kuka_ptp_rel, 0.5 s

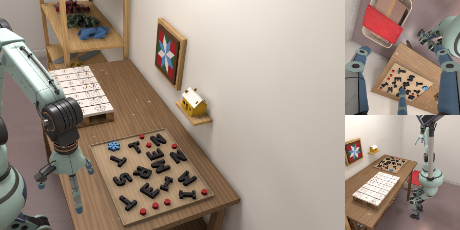R joints 69 5 101 9 71 -162, 163 -383 322, 0 0 -100, 0 100 0, 142, tips 0 -82 147, 71 41 147, -71 41 147. Torso joints 246. Base. Camera 36 -1071 1077, 44 69 -58, 87 -48 9

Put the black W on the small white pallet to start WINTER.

PTP_REL {A1 -0.01, A2 -0.13, A3 0.12, A4 0.00, A5 -0.03, A6 0.01}
SET_base({forward 17.6, left -5.3, turn_left -0.60})
